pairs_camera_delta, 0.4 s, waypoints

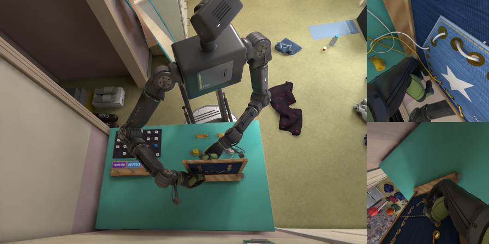R 106 263 1002, 95 -22 21, -4 60 80, 0, tips 17 38 106, 19 53 108, 6 45 63, -10 42 56, -22 42 51. L 77 212 1039, -84 33 -42, 10 -67 -73, 6, tips 17 -32 106, 18 -62 108, 7 -43 74, -10 -40 66, -21 -39 59. Base. Camera 1206, -14 -40 -91

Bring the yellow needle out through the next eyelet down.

R: position x=+16 y=+31 z=-26 rotation rx=-0.6 ry=+0.4 rz=-0.4 thumb thumb_x=+1 thumb_y=+8 thumb_z=-5 index index_x=+2 index_y=-9 index_z=-6 middle middle_x=+0 middle_y=+0 middle_z=+0 ring ring_x=+0 ring_y=+0 ring_z=+0 little little_x=+1 little_y=-1 little_z=+1 | L: position x=+29 y=-33 z=+20 rotation rx=-2.8 ry=+3.7 rz=+1.4 grip=-1 thumb thumb_x=+0 thumb_y=+0 thumb_z=+0 index index_x=+0 index_y=+0 index_z=+0 middle middle_x=+0 middle_y=+0 middle_z=+0 ring ring_x=+0 ring_y=+0 ring_z=+0 little little_x=+0 little_y=+0 little_z=+0 | base forward=+0 left=+0 turn_left=+0.0
